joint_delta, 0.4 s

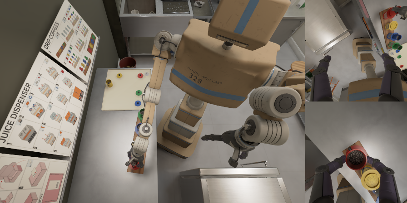R joints 44 -6 -20 47 7 -73 117, 580 -185 182, 33 -8 -94, -25 -97 0, 46, tips 0 -31 146, 0 31 146. L joints 144 6 -121 86 -73 55 -108, 384 144 559, 0 0 -100, 0 -100 0, 126, tips 0 75 146, 0 -74 147. Torso joints 707. Base. Camera 601 -48 1134, -41 -22 -89, -47 88 0

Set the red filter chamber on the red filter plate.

R496503501507500497498485t500510498i500486497 B500500500
